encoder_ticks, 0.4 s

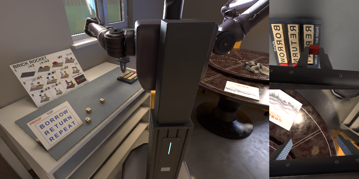R joints -4 130 -4 105 -70 36 112, 399 -467 278, 0 0 -100, 0 100 0, 110. L joints 99 35 -116 78 -72 12 94, 559 235 86, -1 1 -100, 63 78 0, 24. Torso joints 687. Base. Camera -552 161 582, 84 -2 -53, -3 -100 -1
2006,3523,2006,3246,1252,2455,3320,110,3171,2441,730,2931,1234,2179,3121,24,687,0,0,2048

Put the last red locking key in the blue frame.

2010,3524,2006,3247,1250,2457,3320,110,3132,2281,735,2731,1234,2230,3133,0,687,0,0,2048
